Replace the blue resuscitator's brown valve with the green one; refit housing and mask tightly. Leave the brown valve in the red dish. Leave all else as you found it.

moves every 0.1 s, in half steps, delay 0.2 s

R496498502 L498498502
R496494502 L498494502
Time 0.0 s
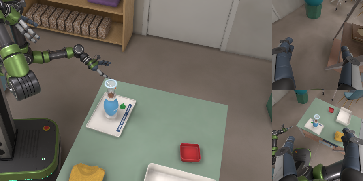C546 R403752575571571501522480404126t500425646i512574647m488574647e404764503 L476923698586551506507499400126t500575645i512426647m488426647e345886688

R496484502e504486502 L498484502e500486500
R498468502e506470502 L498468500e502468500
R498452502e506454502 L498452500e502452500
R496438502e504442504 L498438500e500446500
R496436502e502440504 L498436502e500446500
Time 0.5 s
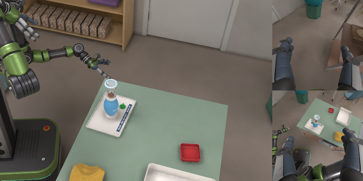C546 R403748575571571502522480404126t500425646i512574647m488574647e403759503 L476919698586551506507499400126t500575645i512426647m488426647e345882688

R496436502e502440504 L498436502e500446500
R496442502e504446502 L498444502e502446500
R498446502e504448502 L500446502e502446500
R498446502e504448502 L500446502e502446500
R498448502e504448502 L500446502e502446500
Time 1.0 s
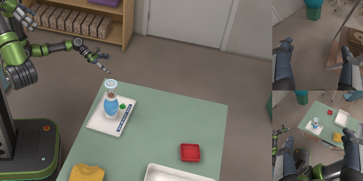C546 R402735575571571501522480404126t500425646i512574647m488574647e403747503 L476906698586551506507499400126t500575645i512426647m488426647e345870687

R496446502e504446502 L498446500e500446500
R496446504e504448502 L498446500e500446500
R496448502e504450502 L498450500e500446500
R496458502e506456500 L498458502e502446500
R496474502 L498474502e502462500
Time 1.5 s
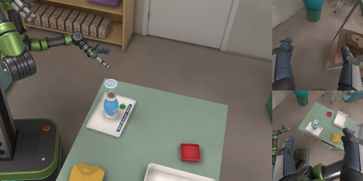C546 R403724575571571502522480404126t500425646i512574647m488574647e403736503 L476895698586551506507499400126t500575645i512426647m488426647e345859687

hold
hold
hold
R504498500502500498500t500506500i500494500m500494500 L496496500500502498500t500494500i500506500m500506500
R514502499506498497500t500512500i500488500m500488500 L492494497498504496500t500488500i500512500m500512500
R532506497517496493500 L488488495498510494500t500488500i500512500m500512500
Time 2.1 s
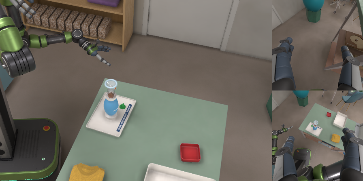C546 R403721575571571502522480404126t500425646i512574647m488574647e403732503 L476892698586551506507499400126t500575645i512426647m488426647e345854688

R551510492525492492500t500511499i500490499m500490499 L483484493499514492500t500489500i500511500m500511500
R569514488533490489500t500511500i500489500m500489500 L479478488499518490500t500496501i500503501m500503501
R581520487537490487500t500511500i500489500m500489500 L473474486497520486500t500483502i500512502m500512502
R587526487541492485500t500509501i500493501m500493501 L473472484497524484500t500497500i500502500m500502500
R589530491543492484500t500502500i500498500m500498500 L471472484497524484500t500484500i500513500m500513500
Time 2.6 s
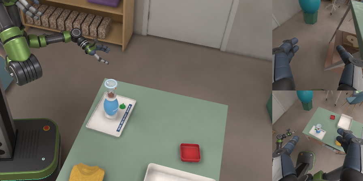C546 R412723574574566515525494403096t500443646i512556647m488556647e411752504 L473889696589546498498498400103t500560646i512440647m488440647e343854687

R591534493543494484500t500507500i500494500m500494500 L471472486497524484500t500506498i500497498m500497498
R593540498543496486500t500519499i500485500m500485500 L469472483497524486500
R594546500545500488500t500503500i500498500m500498500 L469472485497526486500
R596552504545502490500t500495500i500503500m500503500 L471472484497526486500
R596560508545504490500 L471474486497526484500
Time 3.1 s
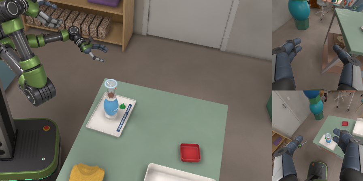C546 R433730573578550538531522407069t500458646i512544647m488544647e417789514 L468883692591536481481498402094t500556646i512445647m488445647e341854686

R595566514545506490500 L473474486495524484500
R595574518545508492500 L475476486497522486500
R593580522543510491500 L477478488497518488500
R592586528543512493500 L483482491499514490500
R590592531541516495500 L488488495498510494500
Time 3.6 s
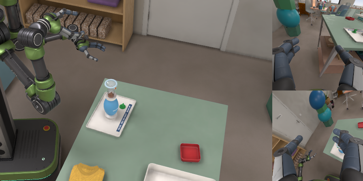C546 R454743575582530549530550419083t500449646i512550647m488550647e410824537 L462877688590526465464499407098t500558645i512443646m488443646e341854686

R587594535541518495500 L492492497
R585596537539520495500
R581596539536524497500
R579596539536526497500 L498500500
R577592538536528497500
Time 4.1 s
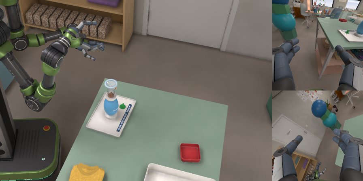C546 R473762582588513545524571434084t500449646i512550647m488550647e390845562 L460875687589522460458500409098t500558645i512443646m488443646e342854686

R575588536534530499500
R572580532534532501500
R570572528534532503500
R566566522534534503500
R565560519534534505500
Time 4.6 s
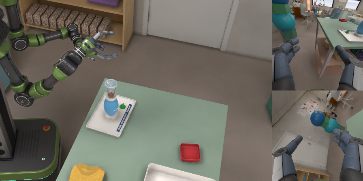C546 R490781590596503528512586451084t500449646i512550647m488550647e374852575 L460875687589523460458500409098t500558645i512443646m488443646e342854686

R561558519534534507500
R557552517531530509500
R543542514525524510500
R529530508517518507500
R517516507514512505500
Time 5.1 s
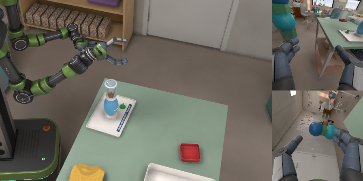C546 R504793594600504505498596471084t500449646i512550647m488550647e374852579 L460875687589523460458500409098t500558645i512443646m488443646e342854686

R515514507512510505500
R515516507509510507500
R515518507509510507500
R523528512515512513500
R533538519523518518500
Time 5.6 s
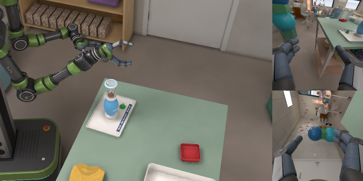C546 R509798595600508497491598481084t500449646i512550647m488550647e377851581 L460875687589522460458500409098t500558645i512443646m488443646e342854686

R540550529528522524500
R541556537530524527500
R536556545530522529500
R530554551528522530500
R523550556527520532500
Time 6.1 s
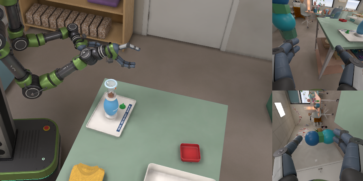C546 R516808600596524486476597500084t500449646i512550647m488550647e385848587 L460875687589523460459500409098t500558645i512443646m488443646e342854686

R517548562527520534500
R510544569525518536500
R504542575525516538500
R496538578523514538500
R489534581523512540500
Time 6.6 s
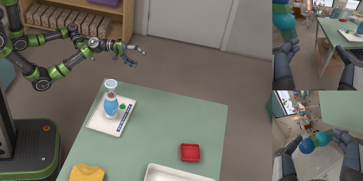C546 R521819613584550480455586523084t500449646i512550647m488550647e395842597 L460875687589523460459500409098t500558645i512443646m488443646e342854686

R483528587523510540500
R474520592521508542500
R466514596521508542500
R460508599518506544500
R454502599518504544500
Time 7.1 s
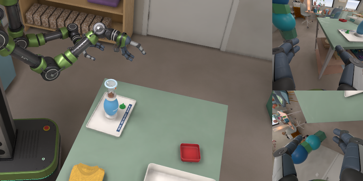C546 R517827632564575483435565539084t500449646i512550647m488550647e404833609 L460875687589522460459500409098t500558645i512443646m488443646e342854686

R448496598516502545500
R438486597514502545500
R430476597512500545500
R424466594512498545500
R420462594512496545500
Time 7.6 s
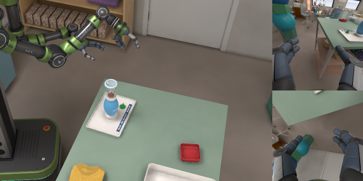C546 R506827653536593491420536548084t500449646i512550647m488550647e411820621 L460875687589522460459500409098t500558645i512443646m488443646e342854686

R423462588511496541500
R427464578509498537500
R443472560508498531500
R459478541504498522500
R476488522503498512500
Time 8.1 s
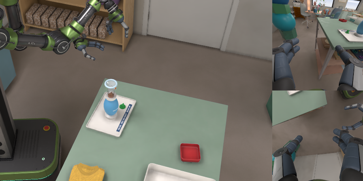C546 R489820672507600498412507547084t500449646i512550647m488550647e414807632 L460875687589522460458500409098t500558645i512443646m488443646e342854686

hold
hold
hold
hold
hold
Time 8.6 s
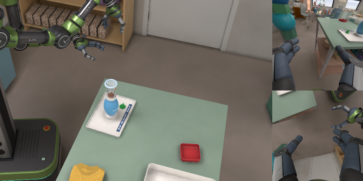C546 R485819676500600500412500547084t500449646i512550647m488550647e414804633 L460875687589522459458500409098t500558645i512443646m488443646e342854686

R498498496
R497498494 L496496498
L496496496
R496498496
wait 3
B500495497
B499485491
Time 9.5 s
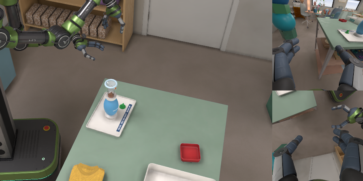C546 R485819676500600500412500547084t500449646i512550647m488550647e414805633 L460875687589522459458500409098t500558645i512443646m488443646e341854686

B498471483
B497458475
B496447469
B494439465
B494435462
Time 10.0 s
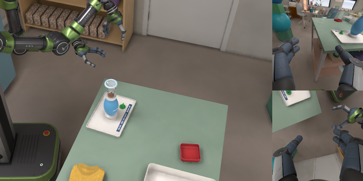C546 R488819649500600500415500553084t500449646i512550647m488550647e414805611 L464875662586522453452500412098t500558645i512443646m488443646e345854669

B494435462
B494439464
B495445467
B496454472
B497465479
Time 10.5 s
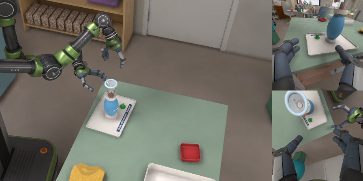C546 R487818595500600500423500563084t500449646i512550647m488550647e409805568 L465875611579523443441500419098t500558645i512443646m488443646e348854634

B498479487
hold
hold
hold
hold
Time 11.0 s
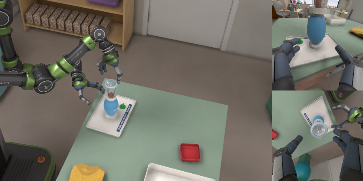C546 R486818578500600500425500567084t500449646i512550647m488550647e407805555 L464875595576523440438500422098t500558645i512443646m488443646e349854623

hold
hold
hold
hold
hold
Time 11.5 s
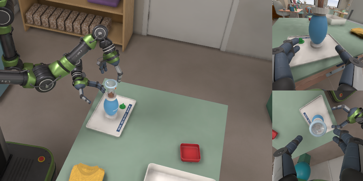C546 R486818579500600500425500567084t500449646i512550647m488550647e407805555 L464875595576523439438500422098t500558645i512443646m488443646e349854623

hold
hold
hold
R496500496 L500498496
R496504498 L502500494
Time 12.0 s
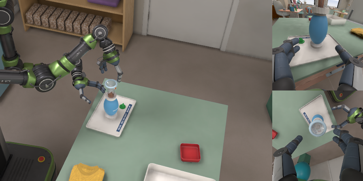C546 R486818579500600500425500567084t500449646i512550647m488550647e407805555 L464875596576522440438500422098t500558645i512443646m488443646e349854623

R498510498 L509502491
R498514498 L513502487
R498518496 L515502483
R498518494 L516502481
R498514496 L513502485
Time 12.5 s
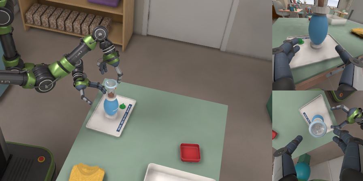C546 R486821579500600500425500566084t500449646i512550647m488550647e406806554 L467876594576522439438500422098t500558645i512443646m488443646e350854624

R498508496 L509500489
hold
hold
hold
R496504500 L504498494
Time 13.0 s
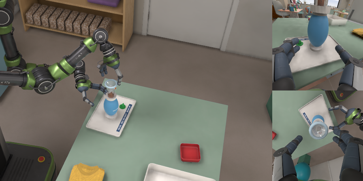C546 R486823579500600500425500567084t500449646i512550647m488550647e406807554 L469876592576522439438500422098t500558645i512443646m488443646e352854624

R494512500t500503500i500498500m500498500 L513498487
R492522501t500499500i500501500m500501500 L528496474
R492528503502500498500t500504500i500497500m500497500 L543496461t500496500i500505500m500505500
R494528503t500499500i500501500m500501500 L554496452t500495500i500506500m500506500
R496526502 L556500450t500495500
R496522500 L548502458t500495500i500506500m500506500
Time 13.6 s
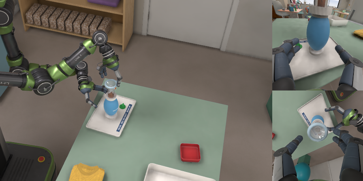C546 R485828579500600500425500567081t500451646i512549647m488548647e404810553 L476876587576522439438500422092t500556645i512446646m488446646e358854625

R496520498 L537502467t500495500i500506500m500506500
R496516498 L522502480t500495500i500506500m500506500
R496516498 L511500489t500495500i500506500m500506500
R496516498 Lt500495500i500506500m500506500
R496516498t500503500i500497500m500497500 Lt500495500i500500501m500506500
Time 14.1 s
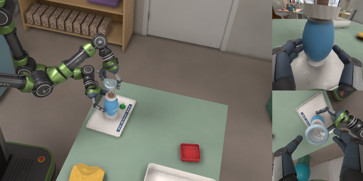C546 R485832580501600501425500567083t500449646i512550647m488550647e403812553 L484877581576522440438500422078t500549645i512453646m488454646e366853624

R498514498i500496500m500496500 Lt500499500m500505500
R498512498t500504500 Lt500486499i500511500m500510500
R498508498t500504500i500496500m500496500 Lt500472496i500523498m500520498
Ri500496500m500496500 Lt500461490i500531494m500529494
R496502498t500500499i500500499m500500499 Lm500529494
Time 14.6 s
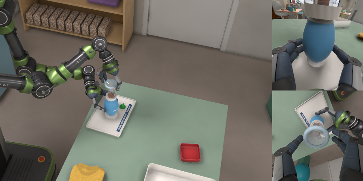C546 R485835580500600501425500567076t500453646i512546647m488546647e402813552 L484877580576522440438500422071t500545645i512456647m488458646e366853624

Rt500509499i500493499m500493499 L498500498t500463490i500532493m500532493
Rt500502500i500498500m500498500 L498500498498500502500
Rt500509500i500493500m500493500 Lt500468491
Rt500498500i500501500m500501500
hold
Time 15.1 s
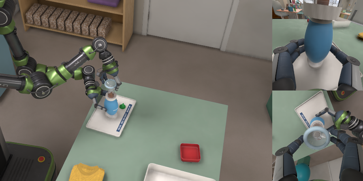C546 R485836579501600501425500567065t500459646i512541647m488541647e402814552 L484877580576522439438499422058t500537644i512462646m488462646e366853624

Rt500496500
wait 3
R498498498500502500500t500504500i500496500m500496500
Rt500505500i500495500m500495500
hold
R498498498t500505500i500495500m500495500
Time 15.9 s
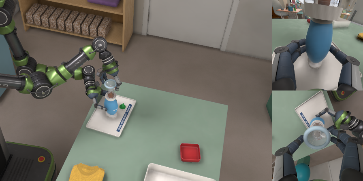C546 R485836579501600501426500567066t500458646i512541646m488541646e402813552 L484877580576522439438499422055t500536644i512464646m488464646e366853624

Rt500505500i500495500m500495500
R498496496t500501500i500499500m500499500
Rt500509498i500494499m500494499 L496502498
R498492498t500522494i500484497m500485497
R498486498t500531490i500477495m500477495 L496504498t500471492i500524495
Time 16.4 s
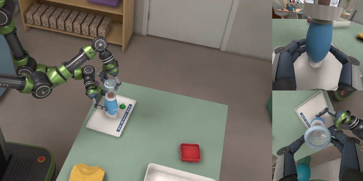C546 R485836579500600501426500567056t500462646i512536646m488535646e402813552 L484877580576522439438499422055t500536644i512464646m488464646e366853624

R496478498t500526492i500479495m500480495 L498506500
R496468498t500522494i500480496m500480496
R498460498t500515497i500485498m500486498 L496508500
R498452500t500510499i500490499m500491499 L494508498
R496468498t500507500i500493500m500494500 L496502498
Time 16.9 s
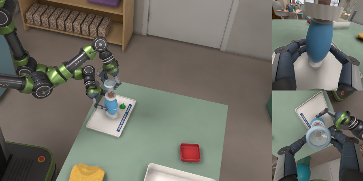C546 R486833579501600501426500567046t500469644i512532646m488532646e403812553 L484877580576522439438499422054t500536644i512464646m488465646e366853624

R498474498t500505500i500495500m500496500
R498482498t500503500i500497500m500497500 L496500500
R498488498t500502500m500498500
Rt500502500i500498500m500499500
Rt500502500
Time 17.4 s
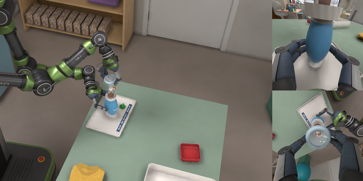C546 R485827579501600501426500567049t500466645i512533647m488533647e404809553 L484877580576522439438499422054t500536644i512464646m488465646e366853624

hold
hold
R491498489500498500500t500504499i500497499
R482498476500496500500
R466502453500492498500
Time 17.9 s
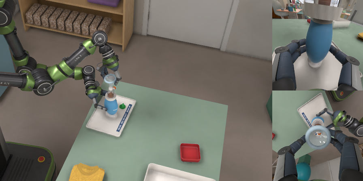C546 R485826579500600501426500567051t500466645i512534647m488533647e404810553 L484877580576522439438499422054t500536644i512464646m488465646e366853624

R453512434500488498500t500504499m500497499
R441532417500484498500t500505499i500496499m500496499
R435554410500482500500t500506499i500495499
R434580418498482500500t500507499i500494499m500495499
R441598433498482500500m500495500
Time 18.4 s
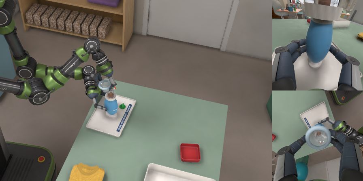C546 R476831566502600501420501560050t500467645i512534646m488533646e397824545 L484877580576522439438499422054t500536644i512464646m488465646e366853624

R451616456496482502500i500495500 L498500500498498502500
R462626477496482502500
R474632498496484502500t500504500i500496500m500497500 L498500500498500504500
R483634515496484502500
R490630527496486502500t500503500i500497500m500498500
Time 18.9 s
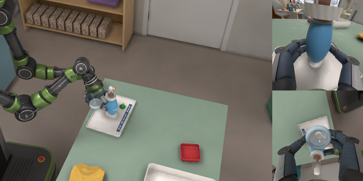C546 R467855557501600499413501549049t500467645i512534646m488533647e381839535 L484877580577522440438499421054t500536644i512464646m488465646e366853624

R497626534498488502500t500503500 L498502500498500502500
R499612534498490500500t500502500 Lt500472493m500527492
R502594528i500497500
R501570516500496500500m500498500
R500546506i500498500m500499500
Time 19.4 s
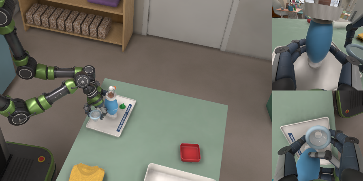C546 R466881563500600496409501542050t500466646i512534647m488533647e374843535 L484877581576522439438498422054t500536644i512464646m488465646e367853625

R498526502t500501500i500499500
Rt500499500i500501500m500501500
Rt500498500i500502500m500502500
Rt500497500i500504500m500504500
Rt500496500i500505500m500505500
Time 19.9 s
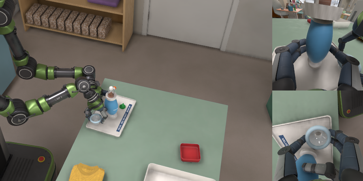C546 R466887564500600497409501541053t500464646i512535647m488534647e374843535 L484877581576522439438498422054t500536644i512465646m488465646e367853625

Rt500488500i500511500m500512500
Rt500486500i500513500m500513500
Rt500489500i500510500
hold
hold
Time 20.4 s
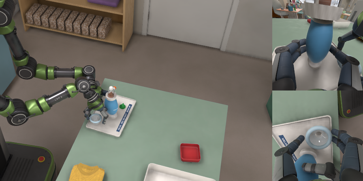C546 R466887564500600497409501541079t500451646i512548647m488547647e374843535 L484877581576522439438498422054t500536644i512465646m488465646e367853625

R498494500t500498500i500502500m500502500
R498484500
R496464498500502498500
R494442498500506498500
R494416498500514496500
R494394500500520494500
